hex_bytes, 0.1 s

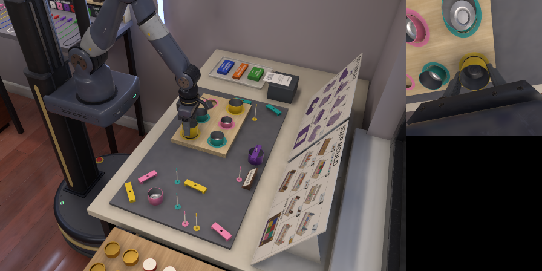R -49 906 1053, 1 100 0, -31 0 -95, 59. Base. Camera 971, 0 67 74, 100 0 0

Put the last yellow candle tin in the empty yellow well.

7FF803825800800800808800800800
